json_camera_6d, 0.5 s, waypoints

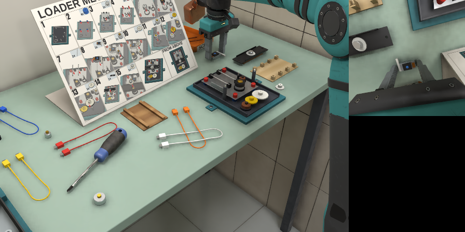R 132 -206 1246, 0 79 61, -75 41 -52, 52. Base. Camera 1460, 0 -80 -61
{"arm": {"position": [0.132, -0.206, 1.246], "rotation": [0.663, 0.455, -0.595, -0.749, 0.406, -0.524], "gripper": 0.052}, "base": [0.000, 0.000, 0.000]}

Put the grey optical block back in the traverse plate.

{"arm": {"position": [0.132, -0.203, 1.248], "rotation": [0.663, 0.455, -0.595, -0.749, 0.407, -0.523], "gripper": 0.012}, "base": [0.000, 0.000, 0.000]}
